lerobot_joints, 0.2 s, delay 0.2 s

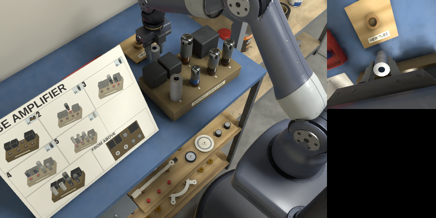R joints -3 50 63 0 67 9, 617 29 65, -1 0 -100, -11 -99 0, 37. Torso joints 460. Base. Camera 22 586 910, 40 -40 -82, -71 -70 0
{"j1.pos": -2.9, "j2.pos": 50.5, "j3.pos": 63.0, "j4.pos": 0.1, "j5.pos": 66.8, "j6.pos": 9.0, "grip.pos": 34, "t1.pos": 459.9, "forward.pos": 0.0, "left.pos": 0.0, "turn_left.pos": 0.0}

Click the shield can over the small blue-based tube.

{"j1.pos": -2.9, "j2.pos": 49.3, "j3.pos": 62.1, "j4.pos": 0.1, "j5.pos": 68.8, "j6.pos": 8.9, "grip.pos": 18, "t1.pos": 459.9, "forward.pos": 0.0, "left.pos": 0.0, "turn_left.pos": 0.0}
